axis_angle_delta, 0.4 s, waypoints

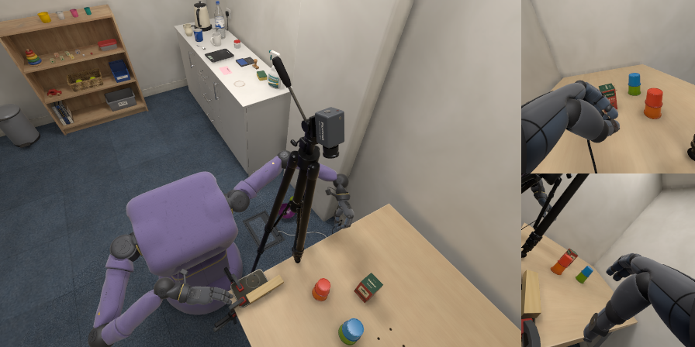R 531 3 208, 39 48 -79, 49 62 62, 83, tips 17 -11 104, 26 92 107, 7 92 107. L 494 605 187, 23 -53 -81, -97 -17 -17, 2, tips 19 -31 105, 26 -48 106, 7 -48 106. Camera 892 -26 1299, -57 32 -75, 49 87 0

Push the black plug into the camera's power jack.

right position: 0.0 0.0 -0.1; rotation: 0.47 -0.88 0.01 0.1
left position: 0.0 0.0 0.0; gripper: 0.0; thumb: -0.8 -1.4 -0.6; index: 0.0 1.1 -0.5; middle: 0.0 0.5 -0.2
